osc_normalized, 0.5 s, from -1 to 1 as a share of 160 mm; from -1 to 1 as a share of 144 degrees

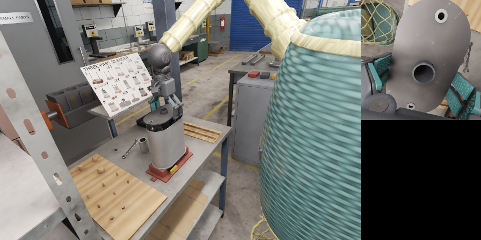R 557 -229 262, 0 0 -100, 96 -27 0, 105. Base. Camera 240 414 627, 32 -81 -49, -94 -33 -7

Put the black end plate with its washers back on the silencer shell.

[0.000, -0.003, -0.071, 0.000, 0.000, 0.000, -0.70, 0.000, 0.000, 0.000]
